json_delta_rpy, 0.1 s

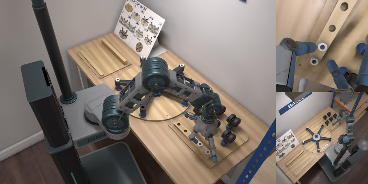R 460 -319 73, 1 0 -100, 99 -12 1, 37, tips 0 -28 158, 124 0 138, 0 28 158, -124 0 138. Base. Camera -83 -820 1130, 27 63 -73, 91 -41 -1

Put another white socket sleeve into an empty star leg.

{"arm": {"position": {"x": 0.1, "y": 0.3, "z": -3.1}}}
